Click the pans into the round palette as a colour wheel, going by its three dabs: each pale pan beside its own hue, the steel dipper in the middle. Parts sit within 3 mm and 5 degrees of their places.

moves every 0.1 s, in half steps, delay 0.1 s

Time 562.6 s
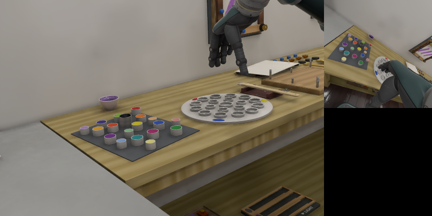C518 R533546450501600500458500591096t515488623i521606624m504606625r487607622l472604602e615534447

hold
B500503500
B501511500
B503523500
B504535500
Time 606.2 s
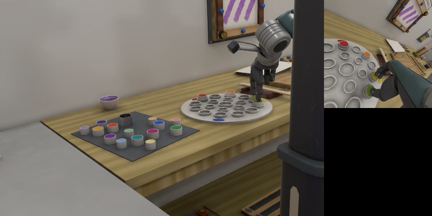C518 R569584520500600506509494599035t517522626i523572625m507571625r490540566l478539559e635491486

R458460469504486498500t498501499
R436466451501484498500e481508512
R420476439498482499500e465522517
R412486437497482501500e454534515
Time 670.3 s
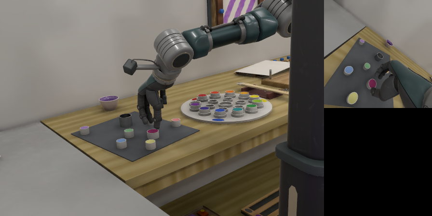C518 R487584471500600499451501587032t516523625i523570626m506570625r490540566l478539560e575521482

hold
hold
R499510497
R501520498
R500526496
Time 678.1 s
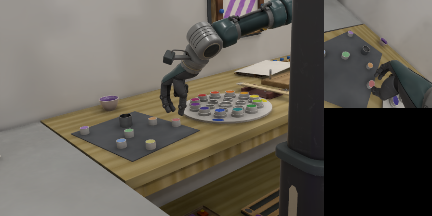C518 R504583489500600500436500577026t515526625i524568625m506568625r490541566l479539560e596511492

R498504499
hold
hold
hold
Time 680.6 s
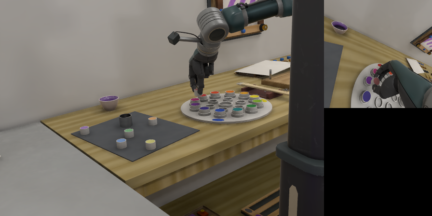C518 R525576518500600500489500599017t515532624i524565625m506564625r490541557l479540552e608505493

R549518566500538500500
R536526549501532498500r500501499l500501499
R523530532501526498500
R511526513500516500500
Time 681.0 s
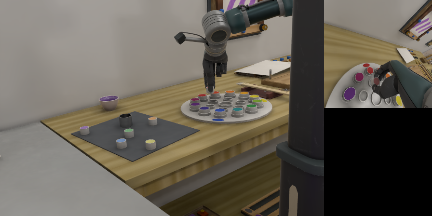C518 R534580531500600500513500599017t515532624i524565625m506564625r490542556l478541551e608506492

R505520503500506500500
R501512498
hold
hold
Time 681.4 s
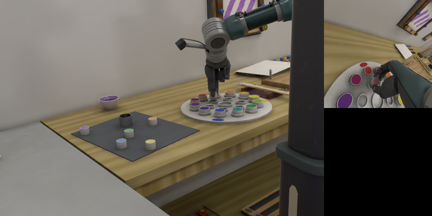C518 R536584532500600500518500598017t515532624i524565625m506564625r490542556l478542551e607507492

hold
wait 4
R499506495
R500512493
R500516493
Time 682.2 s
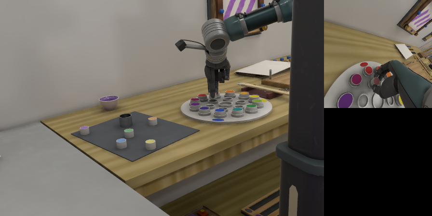C518 R535585532500600500518500598017t515532624i524565625m506564625r490542556l478542551e607507492

R499516497t501515495i499491497m500492497
R499512497t500505499i500497499m500497499
R499508497t500499500i500501500m500501500
Rt500499500i500502500
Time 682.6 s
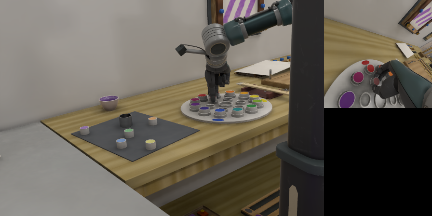C518 R535587531500600500518500598018t515531624i524565625m506564625r490542556l478542551e607509491

Rt500499500i499502500m500502500
R499496497t500498500i500503500m500503500
R499492497t500497499i500504500m500505500
R499480502503500499500i500503500m500505500
R501474505507500500500t500497500i500501500m500501500r500498502l500499502
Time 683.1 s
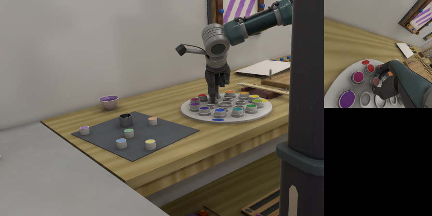C518 R535587531500600500518500598026t515528624i524569625m506568625r490542556l478542551e607508491

R505476519513500498500i500499500r500498506l501498505e504488509
R506490529514500496500l500499504
R505508526511500497500
R504526509i500499500r500500502l500500502
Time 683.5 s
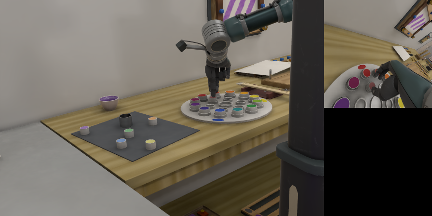C518 R536583535501600506518493598028t514526624i524569625m506568625r490540561l479540555e607507492

R503528499r500500502
R506534497t501500500r500500502
R507534500t502499501r500500502l500500502
Rt503499501r500500502
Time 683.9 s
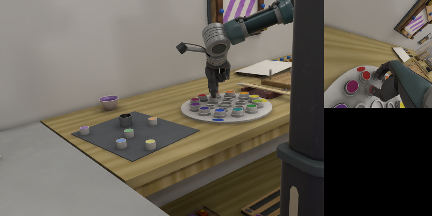C518 R536585537500600508518492598027t513526623i524568625m506568625r490540564l478540557e606508492

hold
Rt503498502l501500501
hold
R505520499t504498502
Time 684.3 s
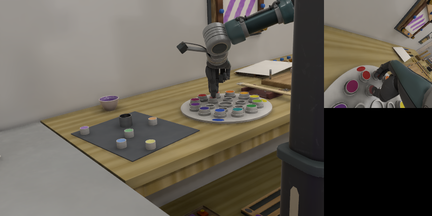C518 R537585537500600507518493598027t514526624i524568625m506568625r490540565l479540559e607507492

R506498497l500499501
R498480492502498497500t501500500i500499500r500500501
R481464482501492498500t499500500e504488509
R458458464500484500500e493490512
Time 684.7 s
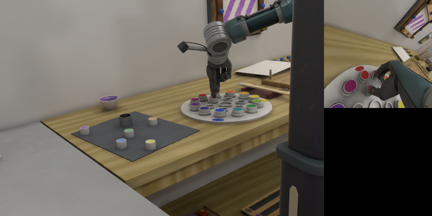C518 R537583537501600507516493598028t517525625i524568625m506568625r490540566l479539560e608507492

R439466446500480500500e479500508
R427478434498480499500e464512502
R421486433498480499500e455516502
R422492436497480498500e452516500
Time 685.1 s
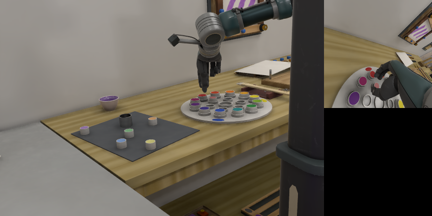C518 R525577527501600506504494600027t516526625i524567625m506568625r490540566l479539560e602508493

R422496436496480500500e451518497
R423498434497480501500e447518495
R424500432497480501500e446518494
R423502434497480501500e442516492
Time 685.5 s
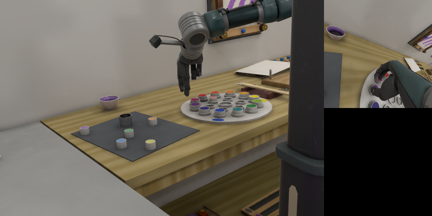C518 R511576515500600504491496600027t516526625i524567625m506568625r490540566l479539560e594511493

R423504434496480500500e439516490
R423508437496480500500e440516488
R429512440497480498500e442514485
R441518450497482501500e454512484
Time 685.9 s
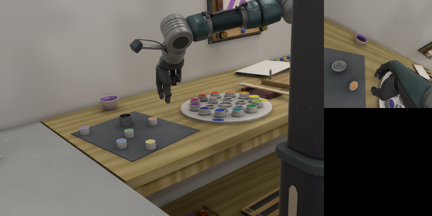C518 R495577503500600502478499597027t516526625i524567625m506568625r490540566l479539560e582514491

R461526463497484501500e470508487
R481530482499488502500e486506492
R492524493500494500500
R498516496
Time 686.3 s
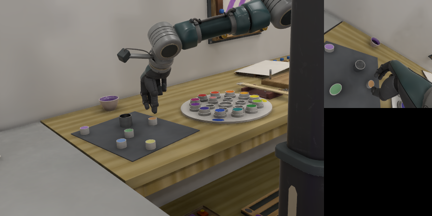C518 R487582495500600500467500594027t516526625i524567625m506568625r490540566l479539560e575516488

R499510497
hold
hold
hold
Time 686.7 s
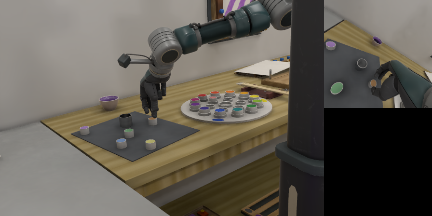C518 R487584495500600500466500594027t516526625i524567625m506568625r490540566l479539560e574517487

R499508497
R502518497
R500524496
R499522497t499504500i500497500m500498500
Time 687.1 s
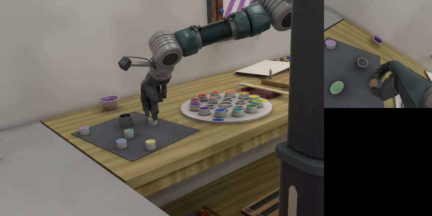C518 R487587495500600500466500594027t516526625i524567625m506568625r490540566l479539560e574517486

R499516497t499506500i500495500m500496500
R499510497t500506500i500495500
Rt500504500i500496500m500496500
R499498497t500501499i500499499m500498500
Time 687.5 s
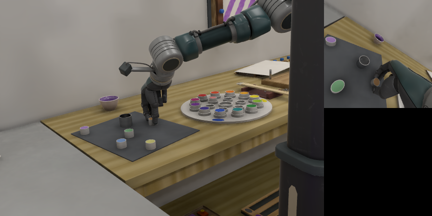C518 R487589495500600500466500594020t515530625i524564626m506565625r490540566l479539560e574518486

R501486498t501509497i499495498m500497499r500500499l500500499
R501474498t502517494i498492497m500494497r500500497l501500497
R505456503500496500500t503523492i498489497m500491496e513484521
R516446509500492500500r500500497e526476531
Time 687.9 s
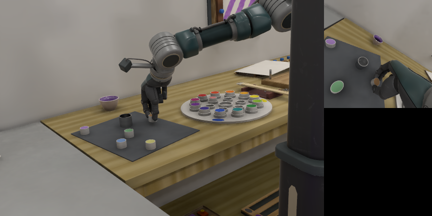C518 R487585495500600500466500594017t515532624i524564625m506564625r490540564l479539557e575517487

R542448527500490500500r500500497l501500497e554468538
R570458543500490500500t501517495i498490497m500493497e580464538
R591474558500490500500t501515496i498491498m500494498r500500497e599458532
R598484562500490500500t501514496i499492498r500500497l500500498e605454527
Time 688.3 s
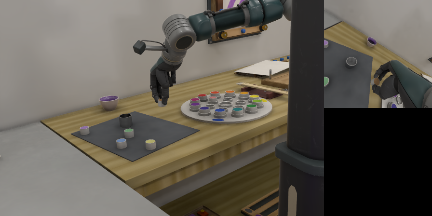C518 R499576503500600500459500591017t515532624i524563625m506564625r491540561l480539555e590510494

R600492563500490500500l500500498e603450518
R600496563500490500500r500501497l500501498e600448512
R600500563500490500500e596446503
R600502563500490500500e590446497
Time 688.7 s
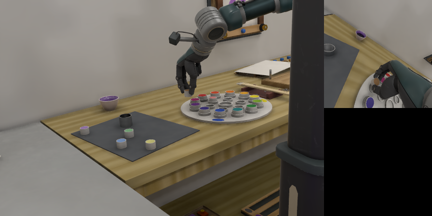C518 R520575516500600500453500588017t515532624i524563626m506564625r491541558l479540552e610500497

R600504563500490500500r499501499l500501499e583446493
R598508562500490500500e572448491
R589514557500492500500e559456490
R576518549500492500500i498492497r500501499l500501499e543468490
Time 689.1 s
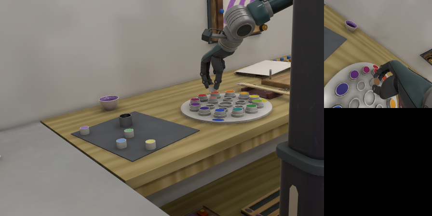C518 R537576528500600499448501585017t515532624i524563626m506564625r490541557l479541551e622492496

R554524534501492498500t502515495i498491497e525482494
R536528521503492499500t502514496r500501499
R516526509t502515495r500501499
R506520501
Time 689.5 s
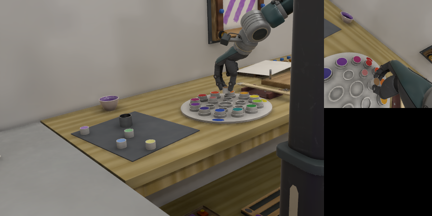C518 R548582535500600500443500582017t515532624i524563625m506564625r490542556l478542551e628488494

R499510497
R499506497m500493497
hold
hold
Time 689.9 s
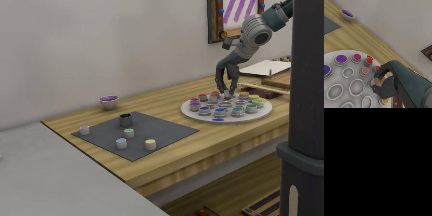C518 R548584535500600500443500582017t515532624i524563625m506564625r490543556l478542551e627489494

hold
R499506495
R499514495
R500518496
R499514497t501510497i499494498m500496498
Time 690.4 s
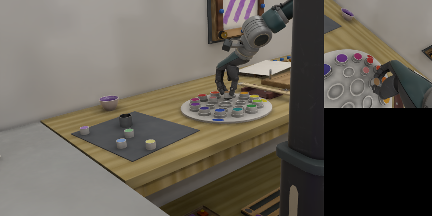C518 R548586534500600500443500582017t515531624i524563625m506564625r490543556l478542551e626490494

R499510497t500504499i500498499m500498499
R499506497500500500500t500499500i500501500m500501500
Rt500499500i500501500m500501500
Rt500498500i500502500m500502500
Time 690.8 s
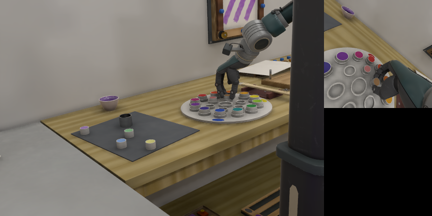C518 R548587534500600500443500582020t515530624i524565625m506565625r490543556l478542551e626491493

R499498497t500498500i500503500m500503500
R498492499t500497500i500504500m500504500
R497480501502500501500i500503500
R495472504505500503500t500498500m500501500r500500503l500499503
R491478516510500506500i499500500r500499503
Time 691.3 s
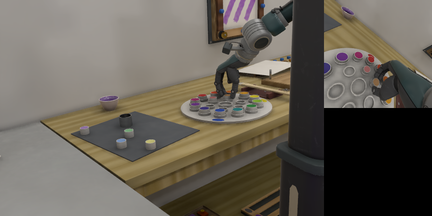C518 R548585535500600501443499582027t514527624i524569625m506569625r490543556l478542551e627490493

R486490524511500509500r500498507l501498506
R488510521508500507500t501499500r500499504l500499503
R494524510
R499528502r500500502l500500502
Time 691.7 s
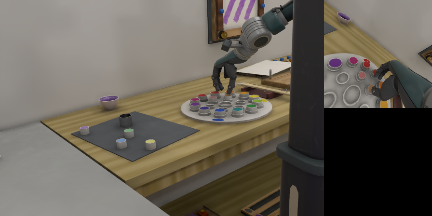C518 R546584539495600506443492582029t514525624i524568625m506569625r490541562l478539556e626492492

R501534498
R503534499t501501501m500500501
R503534499r500500502l500500502
R502534501
